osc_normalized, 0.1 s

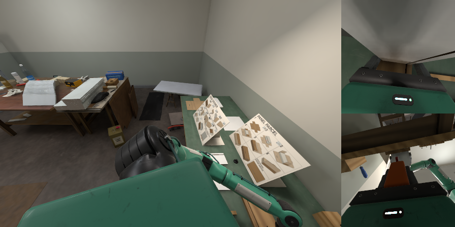R 479 -236 47, 30 95 -6, -95 30 0, 42. L 519 -76 45, -20 -62 -76, -95 32 0, 90. Base. Head 72 37. Camera 81 81 808, 24 76 -61, 95 -30 0

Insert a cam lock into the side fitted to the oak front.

[0.000, 0.000, 0.000, 0.000, 0.000, 0.000, 0.41, 0.000, 0.000, 0.000, 0.000, 0.000, 0.000, -0.45, 0.000, 0.000, 0.000, 0.000, 0.000]
